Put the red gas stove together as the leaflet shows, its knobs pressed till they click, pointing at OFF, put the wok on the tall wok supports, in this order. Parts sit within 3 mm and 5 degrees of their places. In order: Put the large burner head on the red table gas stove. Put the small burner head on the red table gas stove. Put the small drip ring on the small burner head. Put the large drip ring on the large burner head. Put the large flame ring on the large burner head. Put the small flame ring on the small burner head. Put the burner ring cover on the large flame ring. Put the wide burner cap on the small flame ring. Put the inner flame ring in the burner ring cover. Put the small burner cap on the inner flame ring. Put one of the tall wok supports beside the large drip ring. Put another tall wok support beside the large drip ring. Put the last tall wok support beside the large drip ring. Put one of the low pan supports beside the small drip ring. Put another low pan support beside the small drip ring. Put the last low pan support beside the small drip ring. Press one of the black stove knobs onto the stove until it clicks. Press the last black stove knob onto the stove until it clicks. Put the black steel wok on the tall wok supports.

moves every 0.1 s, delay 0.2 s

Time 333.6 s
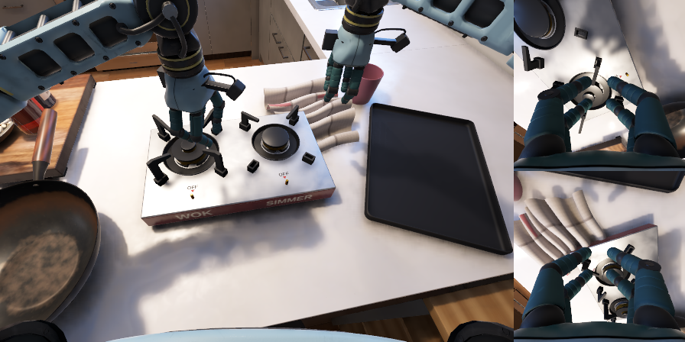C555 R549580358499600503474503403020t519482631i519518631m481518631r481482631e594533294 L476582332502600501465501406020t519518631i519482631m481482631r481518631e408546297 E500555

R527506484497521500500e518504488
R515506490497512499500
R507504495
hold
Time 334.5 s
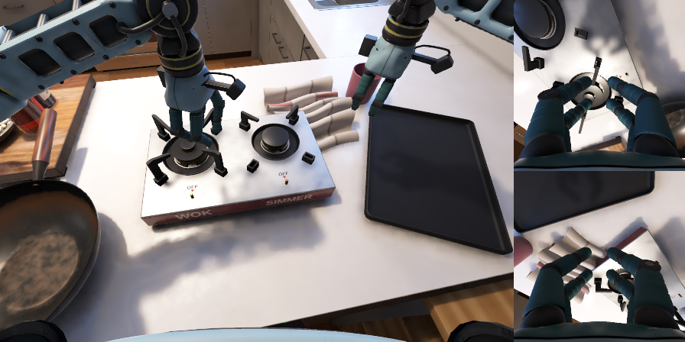C555 R560582352499600501447501415020t519482631i519518631m481518631r481482631e603534288 L476582332502600501465501406020t519518631i519482631m481482631r481518631e408546298 E500555

B500509503
B499513504
B499518504
B499522505
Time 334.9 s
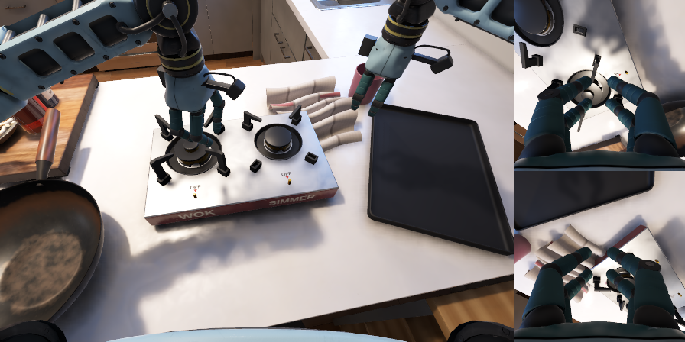C555 R559582352499600501447500415020t519482631i519518631m481518631r481482631e602534288 L475582332501600501465501406020t519518631i519482631m481482631r481518631e408546297 E500555

B499525506
B498529507
B498533508
B498536509
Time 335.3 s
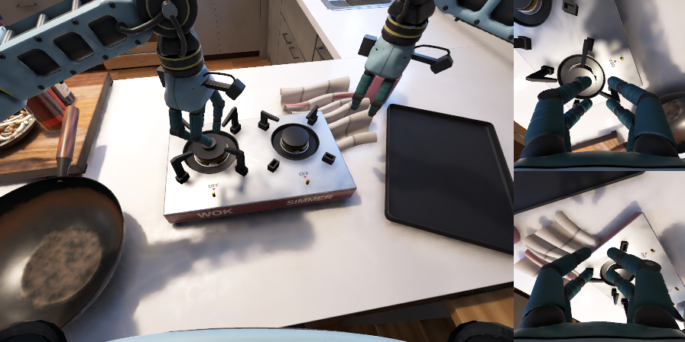C555 R560582352499600501447501415020t519482631i519518631m481518631r481482631e604534288 L475582332501600501465501406020t519518631i519482631m481482631r481518631e410546298 E500555

B498539510
B498543511
B497546512
B497549512
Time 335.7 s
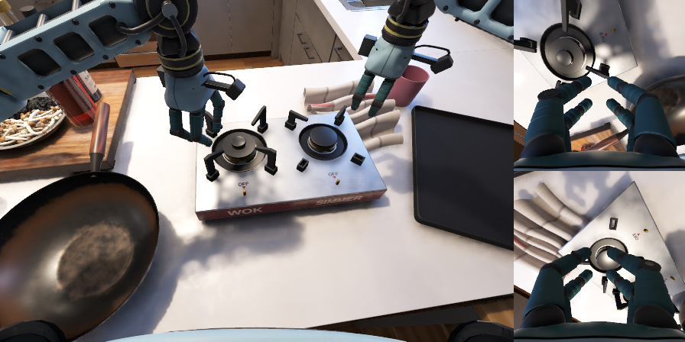C555 R559582352499600501447501415020t519482631i519518631m481518631r481482631e605534288 L475582332501600501465501406020t519518631i519482631m481482631r481518631e410546298 E500555

R498499498 B497552513
B497556514
B496558515
B496561515
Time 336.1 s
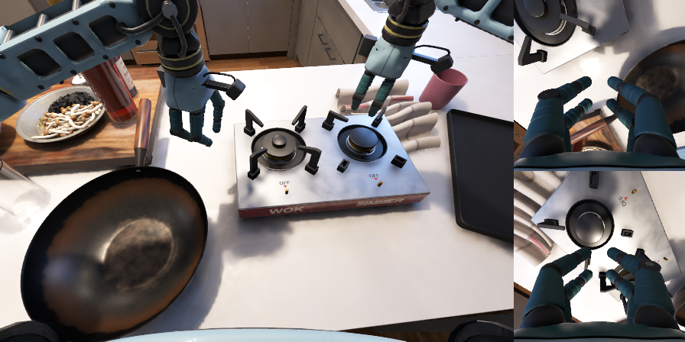C555 R559582352499600501447501415020t519482631i519518631m481518631r481482631e606534288 L475582332501600501465501406020t519518631i519482631m481482631r481518631e411546298 E500555

B496563515
B497565516
B496567517
B496569517
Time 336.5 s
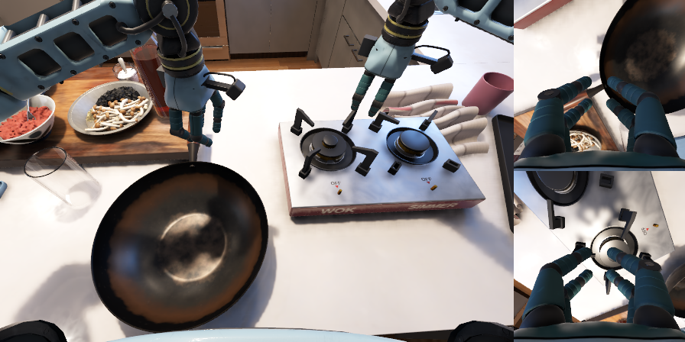C555 R560582352499600501447501415020t519482631i519518631m481518631r481482631e606534288 L476582332502600501465501406020t519518631i519482631m481482631r481518631e412546298 E500555

B495571517
B496572518
B495574519
B495575519
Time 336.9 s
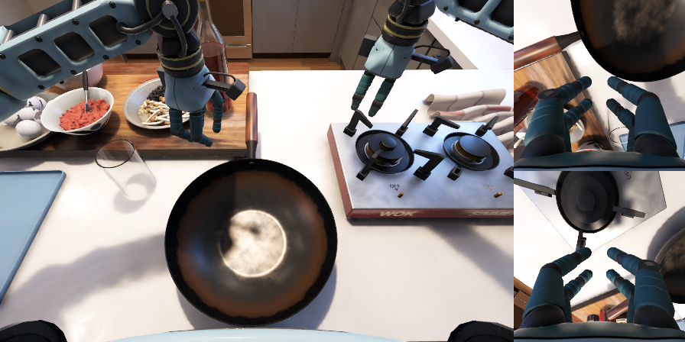C555 R559582352499600501447500415020t519482631i519518631m481518631r481482631e607534288 L476582332501600501465501406020t519518631i519482631m481482631r481518631e412546298 E500555

B495575519
B496576519
B495577519
B495577519
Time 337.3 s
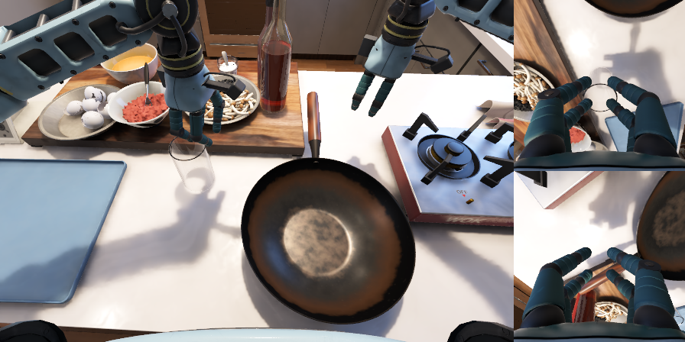C555 R560582352499600501447501415020t519482631i519518631m481518631r481482631e607534288 L476582332502600501465501406020t519518631i519482631m481482631r481518631e413546298 E500555

B495577519
B495577519
B495576519
B495575519
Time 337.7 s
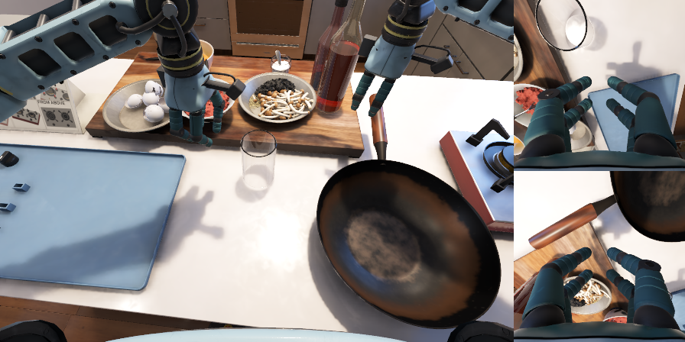C555 R560582352499600501447501415020t519482631i519518631m481518631r481482631e607534288 L476582332502600501465501406020t519518631i519482631m481482631r481518631e413546298 E500555

B496575519
B496574518
B496573518
B495572518
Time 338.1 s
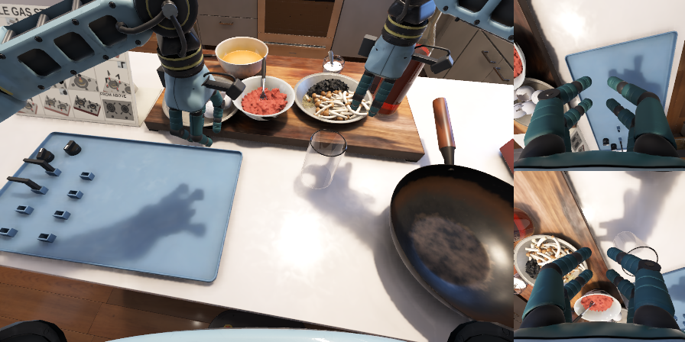C555 R560582352499600501447501415020t519482631i519518631m481518631r481482631e607534288 L476582332502600501465501406020t519518631i519482631m481482631r481518631e413546298 E500555

B495570518
B496568517
B496566516
B496564516
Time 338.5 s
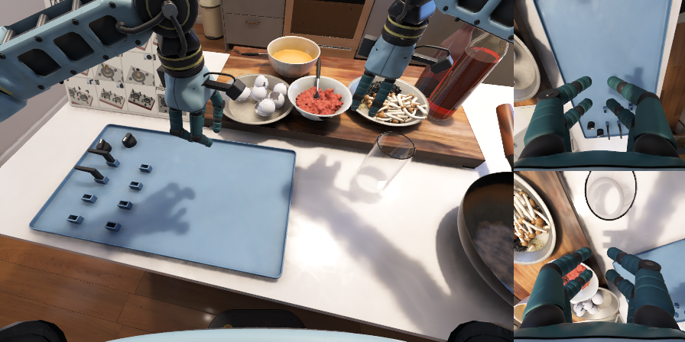C555 R560582352499600501447501415020t519482631i519518631m481518631r481482631e603534288 L476582332502600501465501406020t519518631i519482631m481482631r481518631e409546298 E500555

B496562515
B497559515
B497557514
B497554513
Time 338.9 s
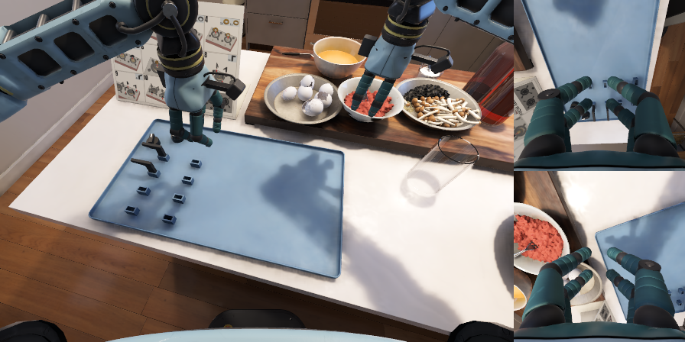C555 R560582352499600501447501415020t519482631i519518631m481518631r481482631e603534288 L476582332502600501465501406020t519518631i519482631m481482631r481518631e409546298 E500555

B497551512
B497548512
B497545512
B498541510
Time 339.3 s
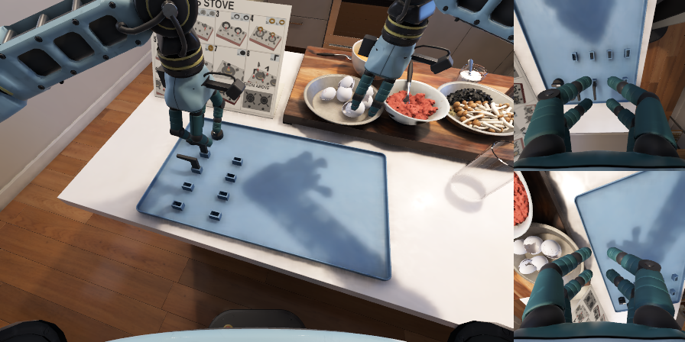C555 R560582352499600501447501415020t519482631i519518631m481518631r481482631e603534288 L476582332502600501465501406020t519518631i519482631m481482631r481518631e409546298 E500555

B498537509
B498534508
B498531508
B499527507
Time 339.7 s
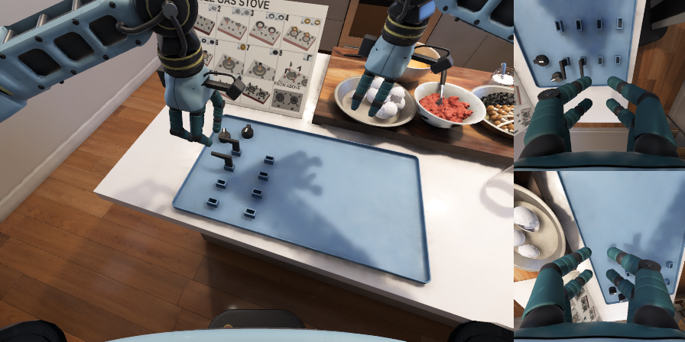C555 R560582352500600501447501415020t519482631i519518631m481518631r481482631e603534288 L476582332502600501465501406020t519518631i519482631m481482631r481518631e409546297 E500555

B499523506
B499519505
B499516504
B500512503
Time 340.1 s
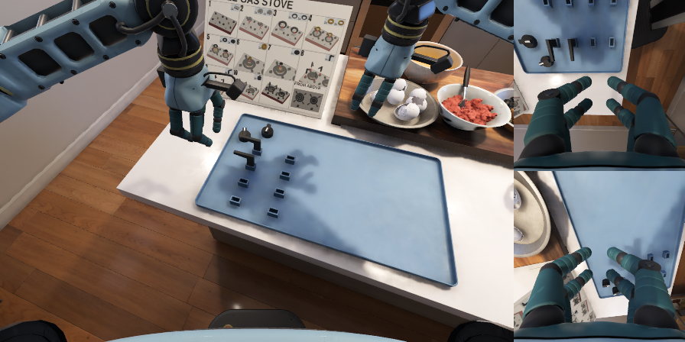C555 R560582352500600501447501415020t519482631i519518631m481518631r481482631e605534288 L476582332502600501465501406020t519518631i519482631m481482631r481518631e410546298 E500555

L501499499 B500508502
hold
hold
hold
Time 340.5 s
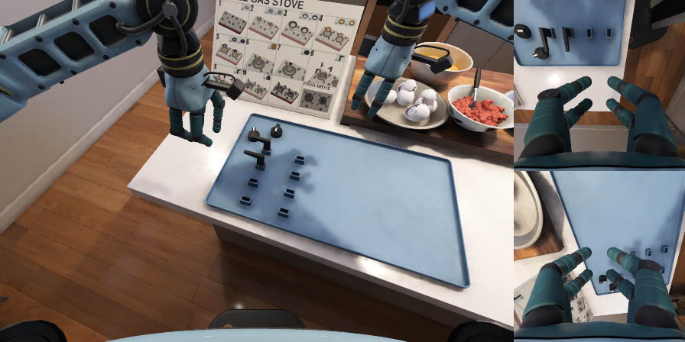C555 R560582352500600501447501415020t519482631i519518631m481518631r481482631e603534288 L476582332502600501465501406020t519518631i519482631m481482631r481518631e409546298 E500555

L508504504500500501500
L515509510
L526517519499500501500
L535523525
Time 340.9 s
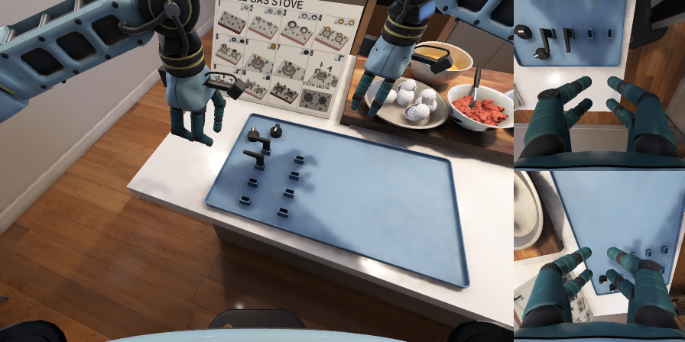C555 R560582352499600501447501415020t519482631i519518631m481518631r481482631e603534288 L476583333501600501465501406020t519518631i519482631m481482631r481518631e409546298 E500555

L542530530
L545535531
L541538529501499500500
L535539525
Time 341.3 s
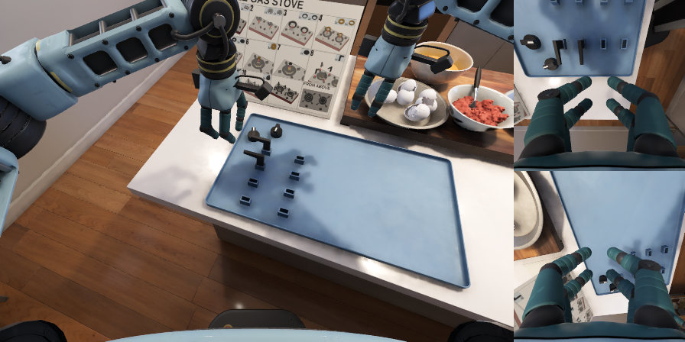C555 R560582352499600501447501415020t519482631i519518631m481518631r481482631e603534288 L487590341500600499465499406020t519518631i519482631m481482631r481518631e420547303 E500555

L524536517502499500500
L515530510
L507520505
hold
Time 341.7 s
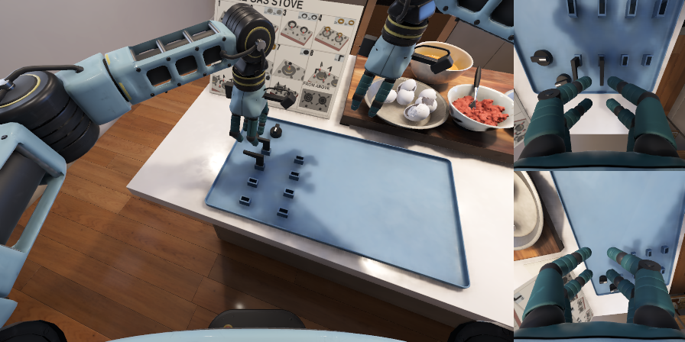C555 R559582352499600501447501415020t519482631i519518631m481518631r481482631e603534288 L498602348499600499466498406020t519518631i519482631m481482631r481518631e434552306 E500555

hold
hold
hold
hold
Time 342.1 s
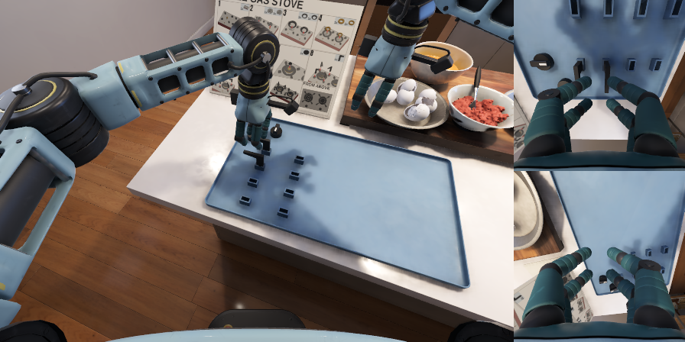C555 R560582352499600501447501415020t519482631i519518631m481518631r481482631e603534288 L500606350500600500466500406020t519518631i519482631m481482631r481518631e436554306 E500555

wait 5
L498499498
hold
hold
L498499499
hold
hold
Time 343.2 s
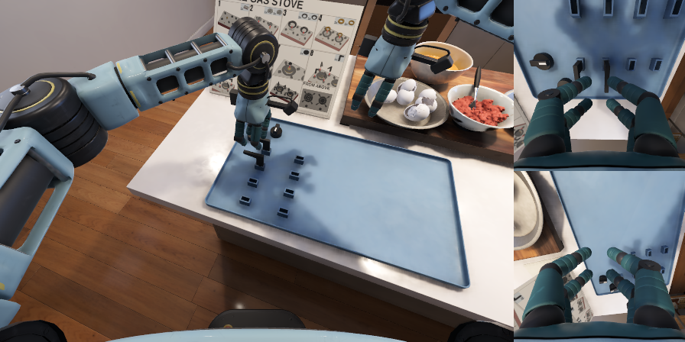C555 R560582352499600501447501415020t519482631i519518631m481518631r481482631e603534288 L499606349500600500466500406020t519518631i519482631m481482631r481518631e436554306 E500555

L499502497
L499504496
L499508493
L498510492
L498513490
L498516490
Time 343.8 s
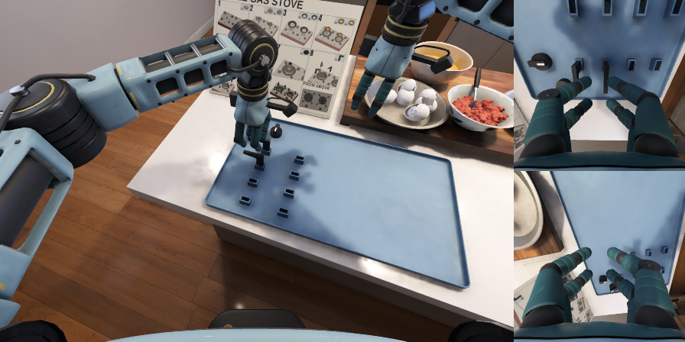C555 R560582352499600501447501415020t519482631i519518631m481518631r481482631e603534288 L499607349500600500466500406020t519518631i519482631m481482631r481518631e435554306 E500555

L498517492
L499518495
L499515497500499500500
L499511498
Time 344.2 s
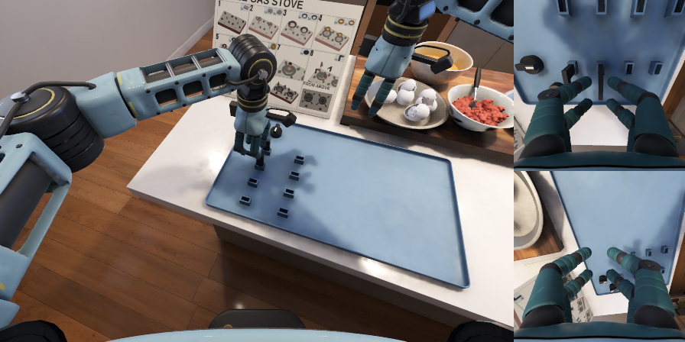C555 R560582352499600501447501415020t519482631i519518631m481518631r481482631e603534288 L499612346500600500466500406020t519518631i519482631m481482631r481518631e433557306 E500555

hold
hold
hold
L499500499
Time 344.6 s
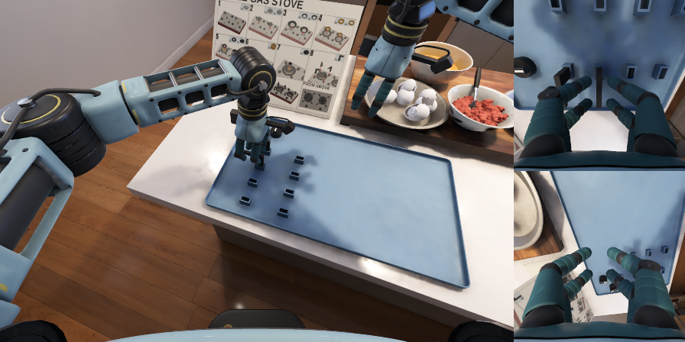C555 R560582352499600501447501415020t519482631i519518631m481518631r481482631e603534288 L499616346500600500467500406020t519518631i519482631m481482631r481518631e433558305 E500555

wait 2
Lt500496500i500505500m500504500r500496500
hold
Lr500496500
Lt500496500i500505500m500504500r500496500
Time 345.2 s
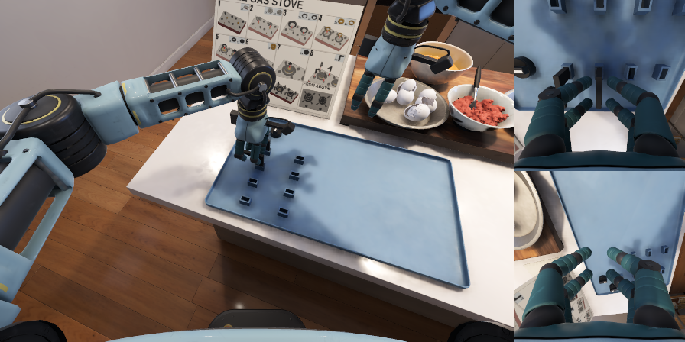C555 R560582352499600501447501415020t519482631i519518631m481518631r481482631e603534288 L499616346500600500467500406015t519516631i519485631m481484631r481516631e433559305 E500555

Lt500496500i500505500r500496500
Lm500504500r500496500
Lt500496500i500505500m500504500r500496500
Lt500501500i500500499r500496500
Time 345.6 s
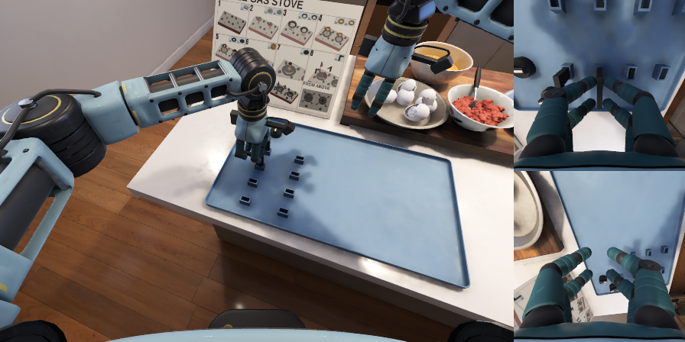C555 R560582352499600501447501415020t519482631i519518631m481518631r481482631e603534288 L499616346500600500467500406007t519512631i519489631m481487630r481512631e433559305 E500555

Lt499500500i500502499m500499500r500499500
Lt500488494i500520490m500518491r500482491
Lt500476486i500535476m500534477r500467477
Lt500469479i500542464m500542465r500458464
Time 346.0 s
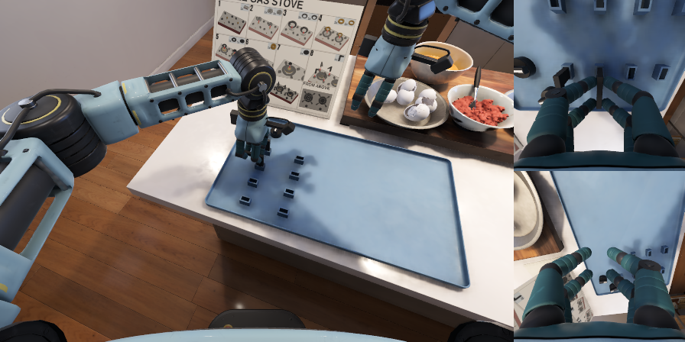C555 R560582352499600501447501415020t519482631i519518631m481518631r481482631e603534288 L499616346500600500467500406006t518512631i519490631m481488631r481511631e433559305 E500555

Lr500459465
Lt500471481m500540466
Lt500472481
hold
hold
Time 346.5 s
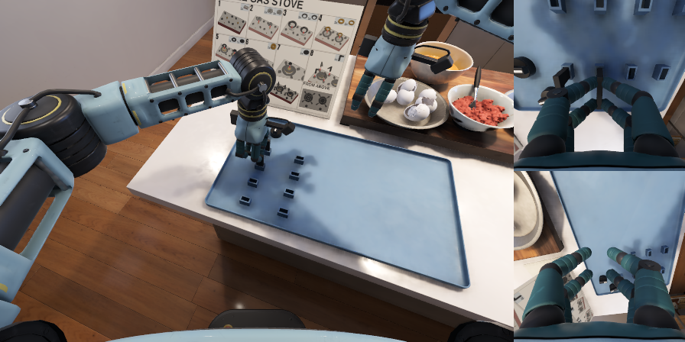C555 R560582352499600501447501415020t519482631i519518631m481518631r481482631e603534288 L499616346500600500467500406001t518509629i519492630m481491630r481508630e433559305 E500555

L499489499
L499478499500499500500
L499469499500491499500
L499467498500481500500
L499469498500468500500
L498472498500459500500
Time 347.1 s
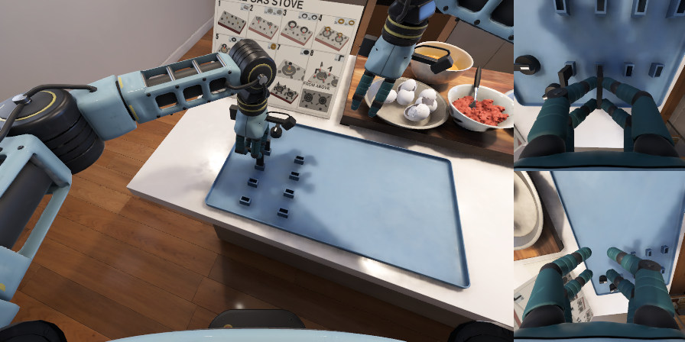C555 R560582352499600501447501415020t519482631i519518631m481518631r481482631e603534288 L499611346500600500469500405001t518509629i519492630m481491630r481508630e433556306 E500555

L497474499500452500500
L495476499500449500500
L494476498500448500500
L493476498500448500500
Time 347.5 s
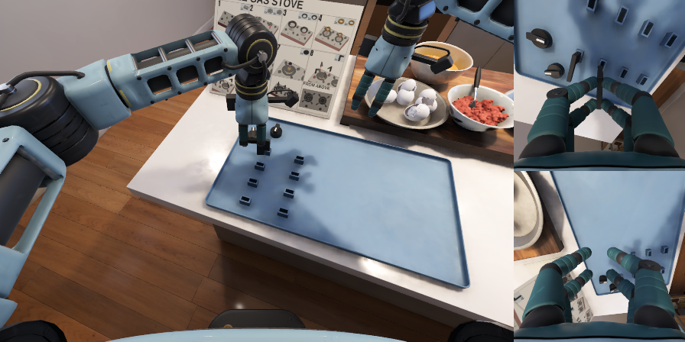C555 R560582352499600501447501415020t519482631i519518631m481518631r481482631e603534288 L498601346500600500515500401001t518509629i519492630m481491630r481508630e433552306 E500555

L492477497500448500500
L491477498500447500500
L490478497500447500500
L489478497500447500500
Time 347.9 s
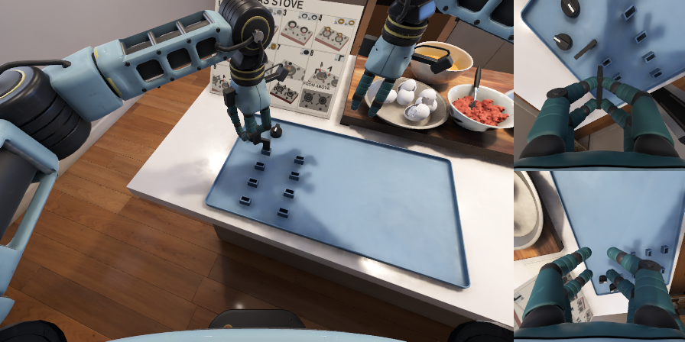C555 R560582352499600501447501415020t519482631i519518631m481518631r481482631e603534288 L497595345500600500561500421001t518509629i519492630m481491630r481508630e432550306 E500555

L487479497500448500500
L486479497500448500500
L484481496500448499500t500473482
L483482496501448498500
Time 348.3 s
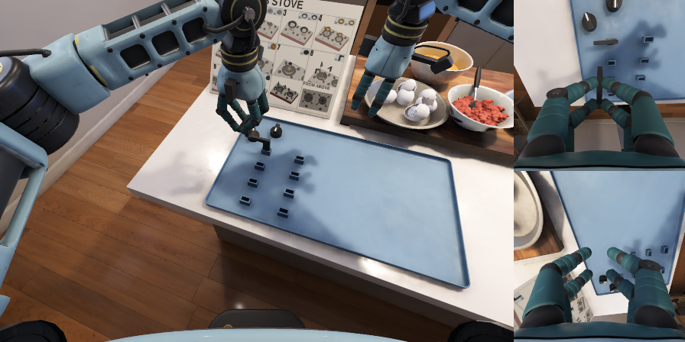C555 R560582352499600501447501415020t519482631i519518631m481518631r481482631e603534288 L494588345500600500595500468001t518509629i519492630m481491630r481508630e429547305 E500555

L482483496501447497500
R497500499 L481484496501447496500
R489502500499500499500 L480485496501447495500
R479505501 L479486495501448494500
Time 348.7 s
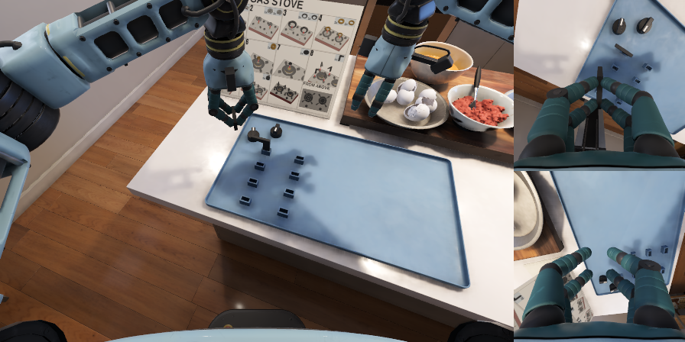C555 R560582352499600501447501415020t519482631i519518631m481518631r481482631e603534288 L489582344502600501597498524001t518509629i519492630m481491630r481508630e424545304 E500555

R464509503499499499500 L479487496500448494500
R452512504 L478488496499448493500
R442515505 L478489496498448493500
R436517505500498500500 L477490495498448493500
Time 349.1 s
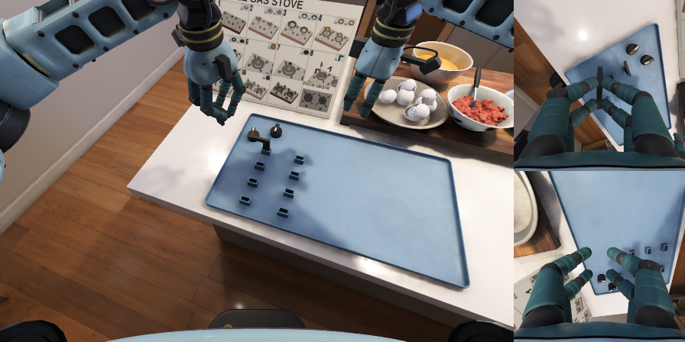C555 R554583353500600500447500415020t519482631i519518631m481518631r481482631e599534291 L483578343506600505568492573001t518509629i519492630m481491630r481508630e417544301 E500555

R434520505500496500500 L477491495497448494500
R433521505501493500500 L475491494497449494500
R434524505501491501500 L463490493497455494500
R435525506501489501500 L451488491499460493500
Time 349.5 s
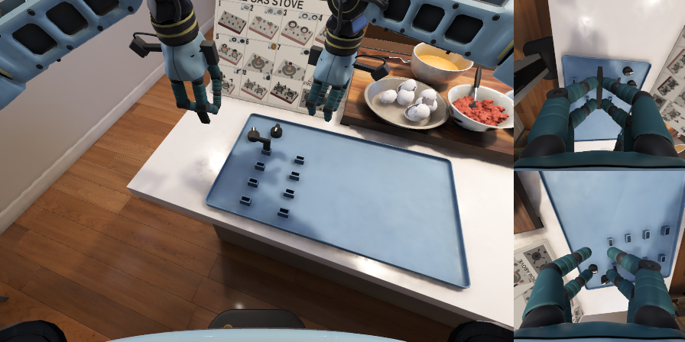C555 R536589355501600499449500414020t519482631i519518631m481518631r481482631e587536299 L476575342510599508516490598001t518509629i519492630m481491630r481508630e409544298 E500555

R440528505501488501500 L446489491499460493500t501473483m499540465r499460465
R447528504501489501500 L448492490497456493500
R461527502501492501500 L455495491495452494500
R476524501501494501500 L462496493494451494500
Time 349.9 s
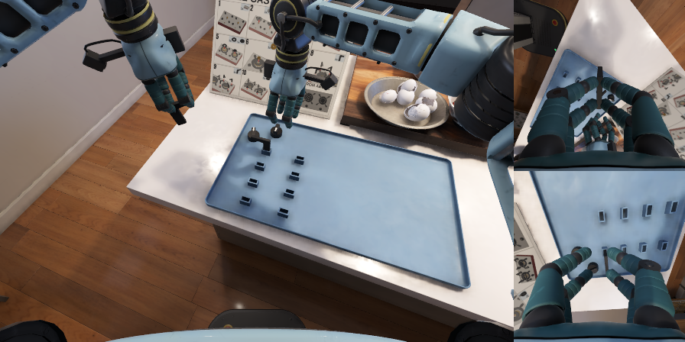C555 R515597357501600499459499409020t519482631i519518631m481518631r481482631e570540304 L463571341513598512468493594001t518509629i519492630m481491630r481508630e398544290 E500555

R489517500 L467498494495453495500
L472499494495457496500
L477502495495465498500
L483505496495474499500
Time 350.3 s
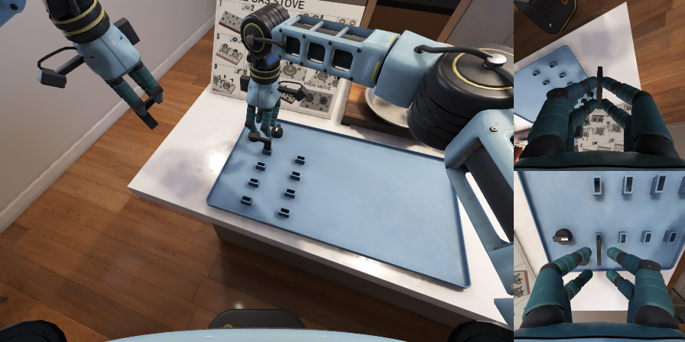C555 R505605358500600499466499406020t519482631i519518631m481518631r481482631e561544306 L450570339514598514424501566001t519509629i519492630m481491630r481508630e391545282 E500555

L490505497496484500500
L495504498
L499501499
hold
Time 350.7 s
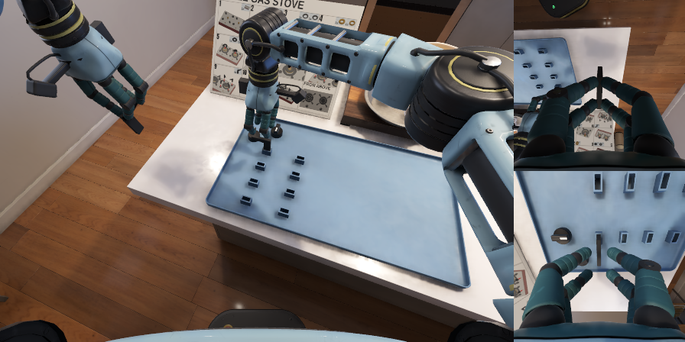C555 R505606359500600500466500406020t519482631i519518631m481518631r481482631e560545306 L443572338511598513407506537001t519509629i519492630m481491630r481508630e388546279 E500555

R501499499
hold
hold
hold
hold
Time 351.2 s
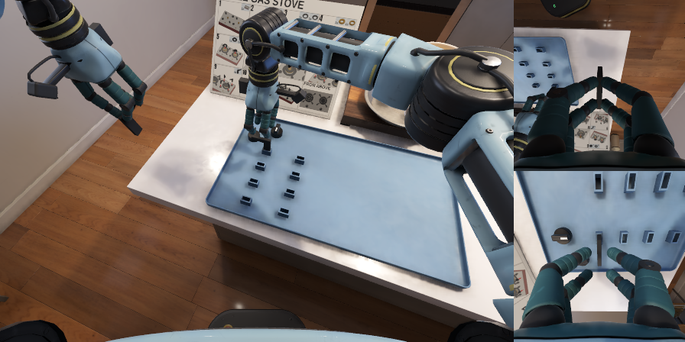C555 R505606359500600500466500406020t519482631i519518631m481518631r481482631e560545306 L442572338511599513406506534001t519509629i519492630m481491630r481508630e387546279 E500555

hold
L502499498
L503499498
Lt500474484i500542464r500460464
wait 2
R501504498
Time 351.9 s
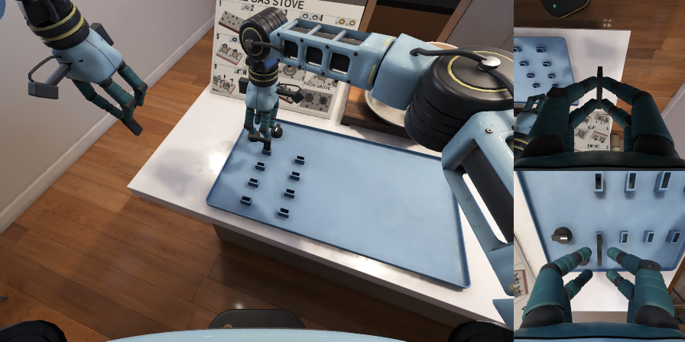C555 R505606359500600500466500406020t519482631i519518631m481518631r481482631e560545306 L443572338511599513406506535001t519509629i519492630m481491630r481508630e388546279 E500555

R501509498
R500515498
R500519498
R500520499
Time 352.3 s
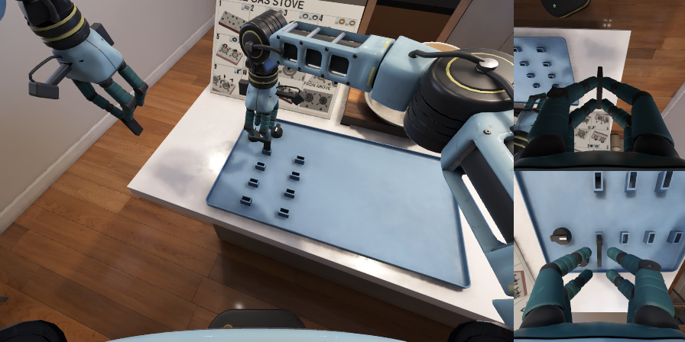C555 R504608359500600500466500406020t519482631i519518631m481518631r481482631e560546306 L443572338511599513406506535001t519509629i519492630m481491630r481508630e388546279 E500555

R501520499
R501516499
R502512498
hold
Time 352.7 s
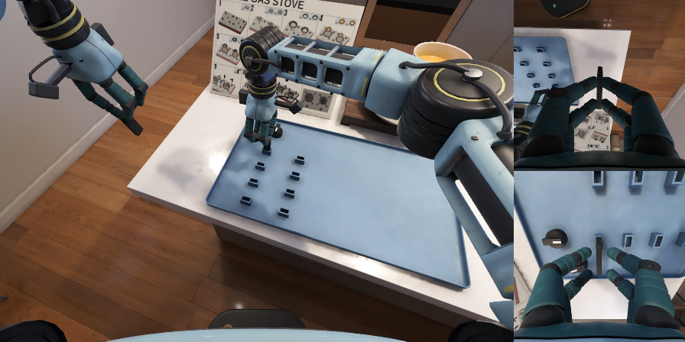C555 R504614359500600500466500406020t519482631i519518631m481518631r481482631e559548306 L443572338511599513406506535001t519509629i519492630m481491630r481508630e388546279 E500555

hold
hold
hold
Rt500505500i500495500m500495500r500505500
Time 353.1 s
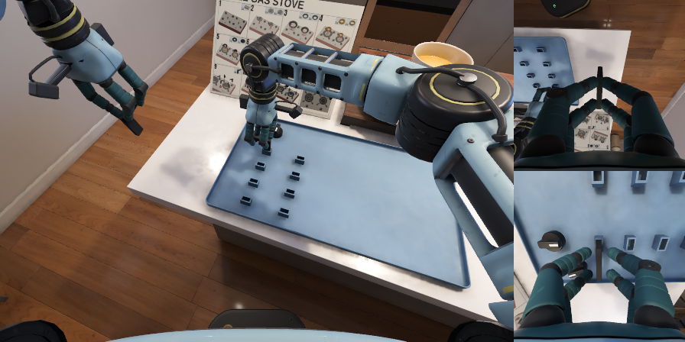C555 R504616359500600500466500406020t519482631i519518631m481518631r481482631e560550306 L443572338511599513406506535001t519509629i519492630m481491630r481508630e388546279 E500555

hold
Ri500495500m500495500
Rt499505500i500495500m500495500r500505500
Rt499505500i500495500m500495500r500505500 Lt500474485m499541464
Rt500505500i500495500m500495500r500505500
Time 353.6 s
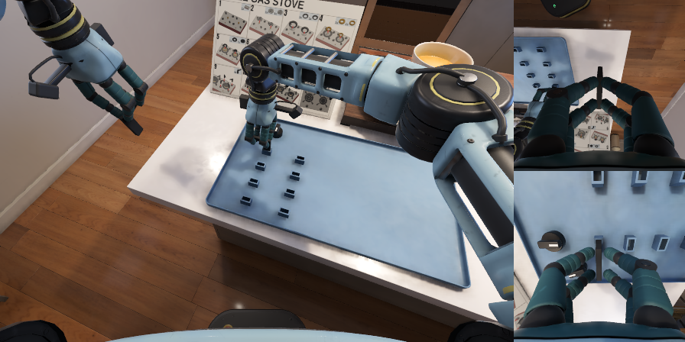C555 R504616359500600500466500406011t519487631i519514631m481513631r481486631e560550306 L443572338511599513406506534001t519509629i519492630m481491630r481508630e388546279 E500555

Rt501500500i500499500m500497500r500502500
Rt500511494i500482491m500482491r500518491
Rt500523486i500466477m500466477r500534477
Rt500531478i500457462m500457462r500543462
Rt500529480i500458464m500458463r500542464
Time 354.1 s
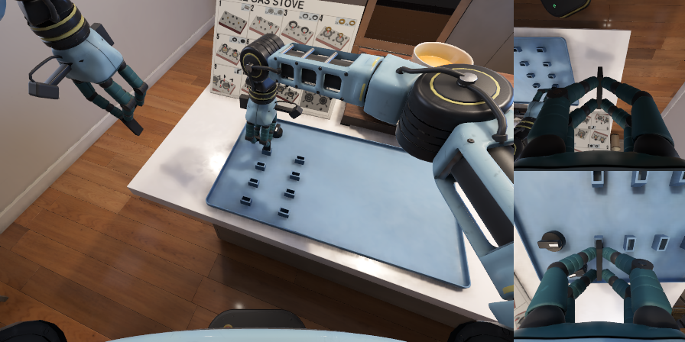C555 R504616359500600500466500406003t519491630i519510631m481509631r481490631e560550306 L443572338511599513406506534001t519509629i519492630m481491630r481508630e388546279 E500555

hold
Rm500459464
R501499499
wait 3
R501489498
R501477498
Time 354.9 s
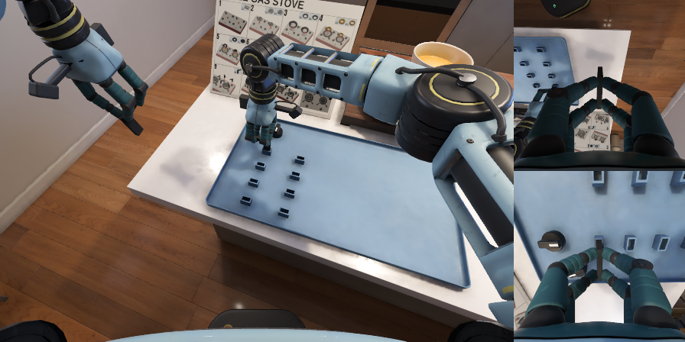C555 R504616359500600500466500406001t519492629i519509630m481508631r481491630e559550306 L443572338511599513406506534001t519509629i519492630m481491630r481508630e388546279 E500555

R502460498
R505448497
R512439495500501500500
R520436492500502500500
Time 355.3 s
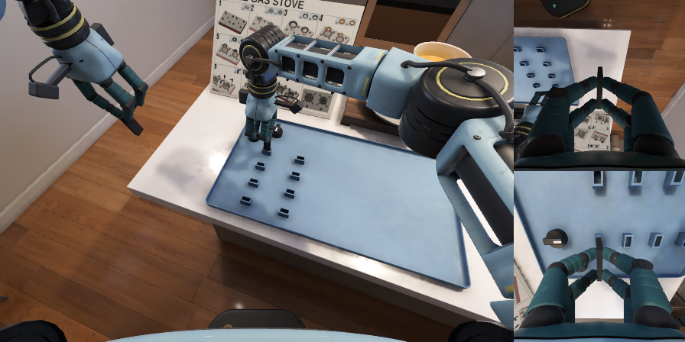C555 R504611359500600500466500406001t519492629i519509630m481508631r481491630e560547306 L443572338511599513406506535001t519509629i519492630m481491630r481508630e388546279 E500555

R531438488501503501500t499527482e532468492
R541443484
R552452480503502504500
R559460477505502507500
